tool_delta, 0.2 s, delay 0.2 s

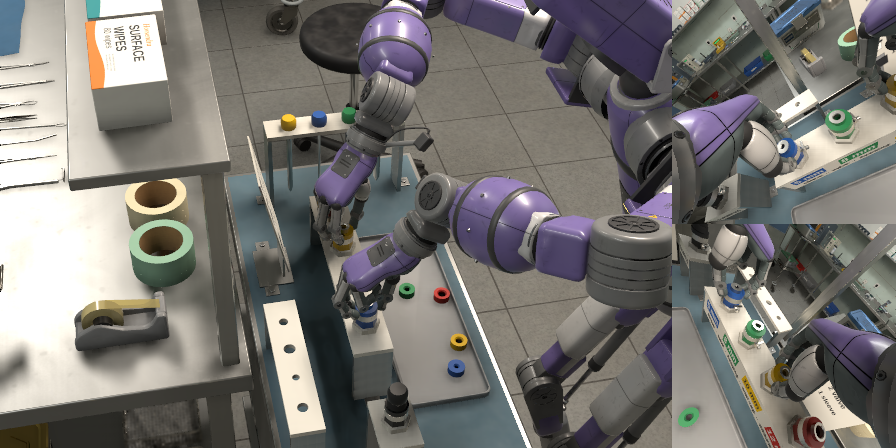R 21 1114 1200, -1 100 1, -70 0 -71, 25, tips 15 26 125, 24 65 126, 6 67 126, -10 42 56. L 55 1115 1035, 0 100 0, 97 0 25, 26, tips 15 -26 124, 23 -68 125, 6 -68 125, -10 -43 56. Base. Camera 1268, 0 68 74, 100 -1 0

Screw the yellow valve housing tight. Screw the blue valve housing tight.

R499501500500500578485t501512497i499494498m500494498r499501499 L501500500500500577485t501489498i499505499m500505498r500500501 B500500500
